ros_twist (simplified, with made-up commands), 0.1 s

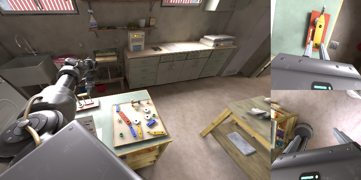R 450 -468 1203, 0 0 -100, 0 -100 0, 110. L 383 757 964, -31 16 -94, 60 80 -6, 23. Base. Head 35 41. Camera 119 49 1548, 61 43 -66, 57 -82 0

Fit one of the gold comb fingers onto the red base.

right_twist: {linear: {x: 0.000, y: 0.000, z: 0.000}, angular: {x: 0.00, y: 0.00, z: 0.00}}
right_gripper: {position: 0.110}
left_twist: {linear: {x: 0.001, y: 0.003, z: -0.021}, angular: {x: 0.00, y: 0.00, z: 0.00}}
left_gripper: {position: 0.000}
cmd_vel: {linear: {x: 0.000, y: 0.000}, angular: {z: 0.00}}
head: {pan: 0.00, tilt: 0.00}
